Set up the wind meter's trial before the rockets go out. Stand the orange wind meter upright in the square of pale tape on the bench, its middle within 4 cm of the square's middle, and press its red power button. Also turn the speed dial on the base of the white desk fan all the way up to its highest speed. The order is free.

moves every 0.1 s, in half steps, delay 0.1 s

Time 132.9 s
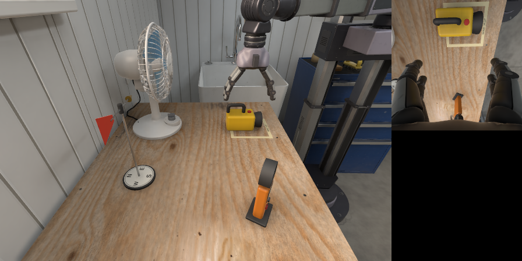C533 R540567401500600500600500494126t518426647i518574647m482574647r482426647e563505413

hold
R501500506498508503500t500506500i500494500m500494500r500506500
R503500512497522507500t500512500i500489500m500489500r500511500
R505498522492542514500t500505501i500494502m500494502r500506502
R506496531488558518500t500513503i500480504m500480504r500520504
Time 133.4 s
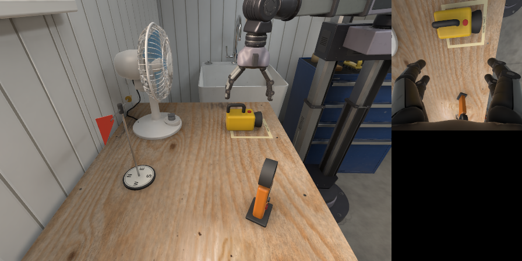C533 R541567403496600498599503483115t518435647i518565647m482565647r482435647e564505415

R507494536485568522500t500500499i500498499m500498499r500502499
R507490536484570523500i500501498m500501498r500499498
R507488536483570525500t500497498i500506497m500506497r500494497
R507486536483568525500t500507501i500490501m500490501r500510501
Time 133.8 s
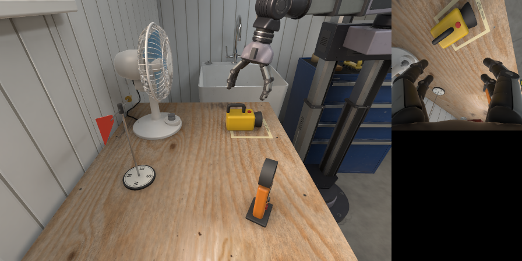C533 R541565410479597494578513438108t518437647i518561648m482561648r482439648e575505424

R506484538481570523500t500520502i500470501m500470501r500530501
R507480536478568524500t500500499i500502499m500502499r500498499
R507478536477568525500
R508476535479568527500
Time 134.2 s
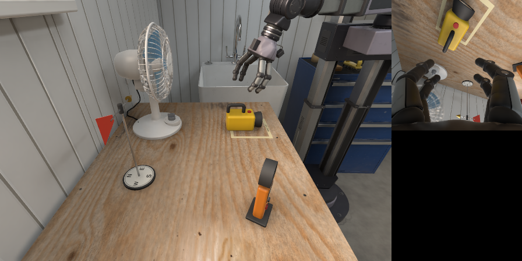C533 R542561418459591495537511408087t518446648i518549649m482549649r482451649e588505431

R506476531481558523500t500496500
R504480524484544520500
R502484517489530514500
R501490511495516509500
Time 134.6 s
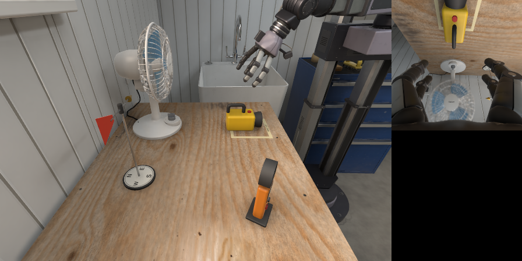C533 R543557424445584502499501400107t518438647i518561647m482561647r482439647e598505434

R501494506499508504500
hold
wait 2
R500504500
R500512500e502512501
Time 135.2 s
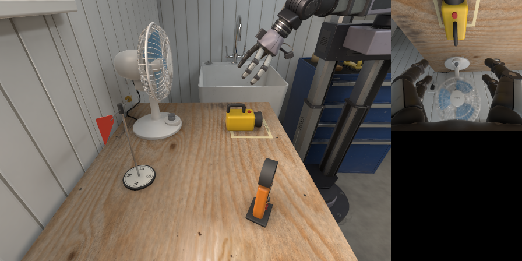C533 R543556425443582504493500400107t518438647i518562647m482562647r482438647e600505434

R500524500e502524501
R500536500e502536501
R500548500e499544502
R500556500e496546502
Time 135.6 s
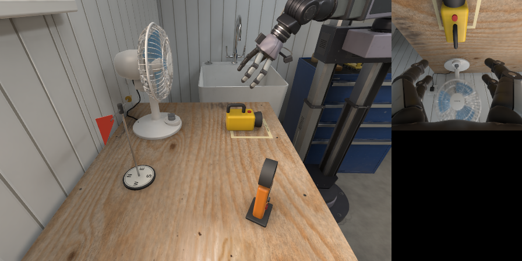C533 R543560425443582504493500400107t518438647i518562647m482562647r482438647e600510434

R500558500e494546501
R500556500e497546500
R500552500e502546501
R500554500e499546502
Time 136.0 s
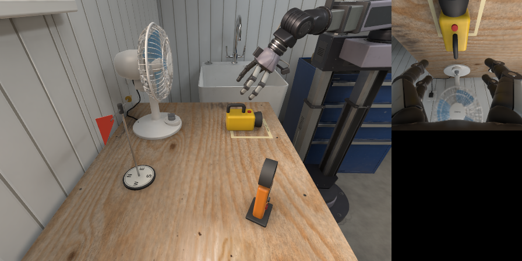C533 R543571425444583504493500400107t518438647i518562647m482562647r482438647e599520434

R500554500e499546502
R500556500e499544502
R500554500e499546502
R500556500e499546502
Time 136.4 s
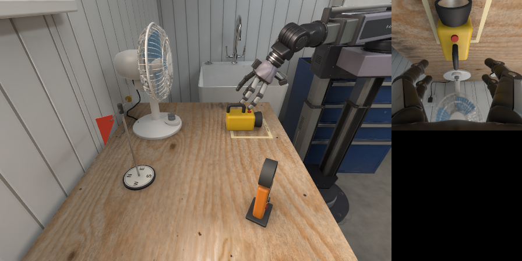C533 R543581425445583504493500400107t518438647i518562647m482562647r482438647e599529434

R500554500e500546500
R500554500e502546501
R500552500e502544501
R500554500e500546500
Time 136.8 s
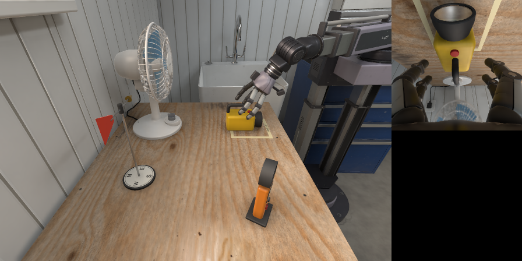C533 R543591425445583504493500400107t518438647i518562647m482562647r482438647e599540434

R500552500e502546501
R500544500e506546502
R500530500e507534501
R500514500e504516501
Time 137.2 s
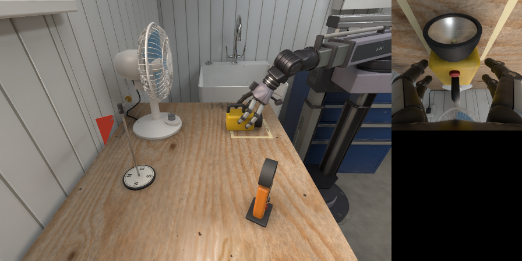C533 R543600425443582504493500400107t518438647i518562647m482562647r482438647e600550434

hold
hold
R504500501500498500500t500505500i500496500m500496500r500504500
R507500503t500511500i500490500m500490500r500510500
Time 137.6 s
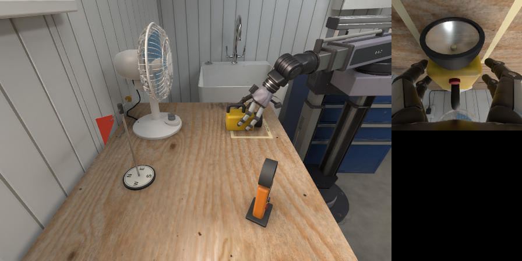C533 R543602425443582504493500400107t518438647i518562647m482562647r482438647e600552434

Rt500512500i500488500m500488500r500512500
Ri500488500m500488500r500512500
Rt500504500i500488500m500488500r500512500
Rt500503500i500495500m500495500r500505500
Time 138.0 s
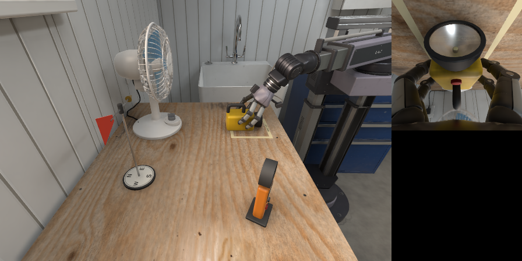C533 R544602425443582504494500400082t518451647i518548646m482548646r482452646e601552434

Rt500505500i500495500m500495500r500505500
R500498500499500502500t500507500i500496500m500496500r500500501
R502492504499500507500t500499500i500495500m500495500r500505500
R503488510501500511500t500507500i500481498m500481498r500520498
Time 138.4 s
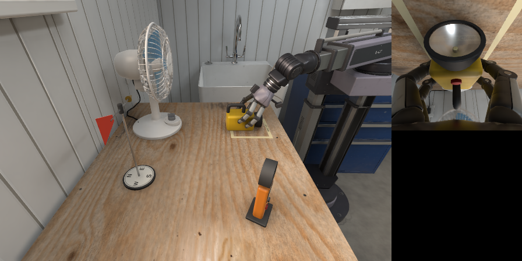C533 R544602425442582503494500400072t518455647i518544647m482544647r482454647e601552434

R504486524501500511500t500519497i500466492m500466492r500536492
R504490537501500508500t500527495i500460488m500459488r500544487
R503496544500500503500i500461489m500461489
R503502541500500497500
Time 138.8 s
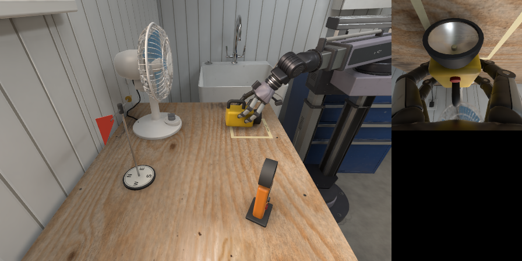C533 R544599431437578504494500400068t518456647i518540646m482541646r482456646e605552438

R502508530499500492500i500462489r500543488
R502512517499500489500t500524496m500462490r500542489
R501510506499500492500i500463490m500463490r500541489
R499506502501500496500
